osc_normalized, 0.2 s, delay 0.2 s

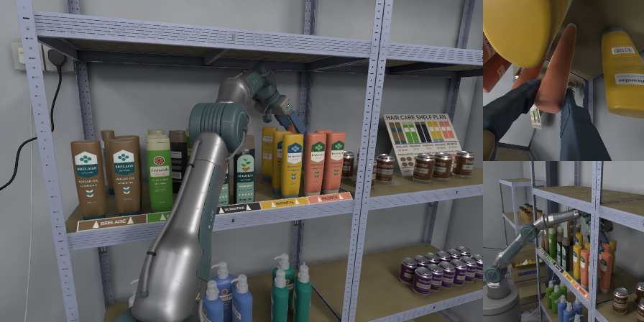R 604 -498 1225, 19 -65 -74, 96 28 0, 39. Base. Camera -298 -29 1333, 93 -28 -22, -29 -96 1

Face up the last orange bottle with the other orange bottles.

[-0.112, -0.012, -0.009, 0.003, -0.005, -0.147, 0.35, 0.000, 0.000, 0.000]
